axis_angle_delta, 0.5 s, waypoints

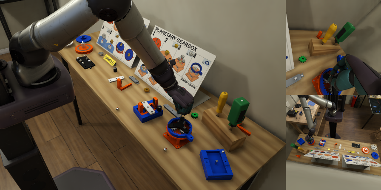R 497 -277 118, 0 0 -100, 50 -86 0, 0, tips 15 37 124, 16 57 125, 7 44 68, -10 41 60, -22 40 54. Base. Camera -17 -722 762, 44 62 -64, 82 -58 0

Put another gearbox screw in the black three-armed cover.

position: -0.4 -0.8 -1.3; rotation: -0.95 -0.14 -0.28 0.1; thumb: 0.0 0.2 0.0; index: 0.1 -0.2 0.0; middle: 0.0 0.0 0.1; ring: 0.0 0.0 0.0; little: 0.0 0.0 0.1
base: 0.0 0.0 0.0
